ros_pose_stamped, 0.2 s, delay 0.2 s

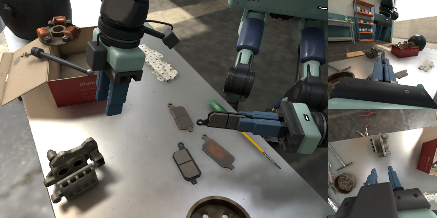R 513 -355 182, 23 -19 -95, -67 -75 -1, 34. L 455 -104 140, 15 -99 -1, -98 -15 -14, 8. Camera 810 -172 529, -65 -17 -74, -27 96 1
right_pose: {position: {x: 0.5133, y: -0.3549, z: 0.1822}, orientation: {x: 0.923, y: -0.353, z: 0.143, w: 0.047}}
right_gripper: {position: 0.0339}
left_pose: {position: {x: 0.4547, y: -0.1044, z: 0.1402}, orientation: {x: 0.507, y: -0.500, z: 0.562, w: 0.421}}
left_gripper: {position: 0.0080}

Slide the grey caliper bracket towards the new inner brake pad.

right_pose: {position: {x: 0.5301, y: -0.3908, z: 0.1282}, orientation: {x: 0.935, y: -0.309, z: 0.166, w: 0.054}}
left_pose: {position: {x: 0.4547, y: -0.1047, z: 0.1407}, orientation: {x: 0.537, y: -0.464, z: 0.534, w: 0.459}}
left_gripper: {position: 0.0000}
